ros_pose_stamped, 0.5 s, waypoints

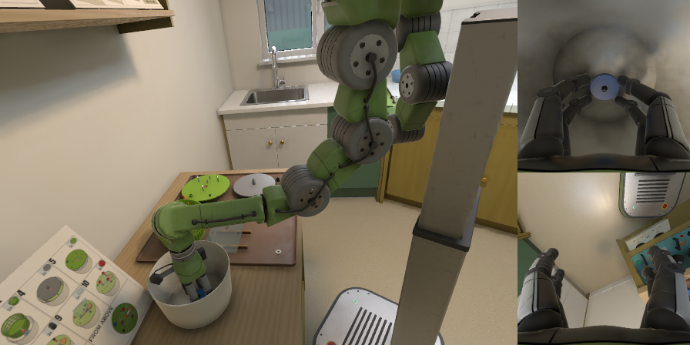R 251 -384 138, 0 0 -100, 0 100 0, 126, tips 18 -74 147, 18 74 147, -18 74 147, -18 -74 147. L 356 508 22, 0 0 -100, 96 -28 0, 37, tips 18 27 147, 18 -26 146, -18 -26 147, -18 26 147. Base. Camera -131 739 647, 59 -65 -49, -78 -62 -12
right_pose: {position: {x: 0.2505, y: -0.3838, z: 0.1375}, orientation: {x: 0.000, y: -1.000, z: 0.000, w: 0.001}}
right_gripper: {position: 0.1261}
right_thumb: {thumb_x: 0.0184, thumb_y: -0.0738, thumb_z: 0.1467}
right_index: {index_x: 0.0184, index_y: 0.0737, index_z: 0.1467}
right_middle: {middle_x: -0.0184, middle_y: 0.0737, middle_z: 0.1467}
right_ring: {ring_x: -0.0184, ring_y: -0.0736, ring_z: 0.1467}
left_pose: {position: {x: 0.3559, y: 0.5083, z: 0.0224}, orientation: {x: -0.800, y: -0.600, z: 0.000, w: 0.000}}
left_gripper: {position: 0.0366}
left_thumb: {thumb_x: 0.0185, thumb_y: 0.0266, thumb_z: 0.1468}
left_index: {index_x: 0.0184, index_y: -0.0260, index_z: 0.1463}
left_middle: {middle_x: -0.0184, middle_y: -0.0259, middle_z: 0.1465}
left_ring: {ring_x: -0.0184, ring_y: 0.0261, ring_z: 0.1467}
base: {forward: 0.0000, left: 0.0000, turn_left: 0.000}

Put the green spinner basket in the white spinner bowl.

right_pose: {position: {x: 0.2503, y: -0.3840, z: 0.1375}, orientation: {x: 0.000, y: -1.000, z: 0.000, w: 0.000}}
left_pose: {position: {x: 0.3561, y: 0.5078, z: 0.0991}, orientation: {x: -0.800, y: -0.600, z: -0.001, w: 0.000}}
left_gripper: {position: 0.0373}
left_thumb: {thumb_x: 0.0185, thumb_y: 0.0265, thumb_z: 0.1468}
left_index: {index_x: 0.0184, index_y: -0.0269, index_z: 0.1466}
left_middle: {middle_x: -0.0184, middle_y: -0.0275, middle_z: 0.1465}
left_ring: {ring_x: -0.0184, ring_y: 0.0265, ring_z: 0.1468}
base: {forward: -0.0001, left: 0.0001, turn_left: 0.000}
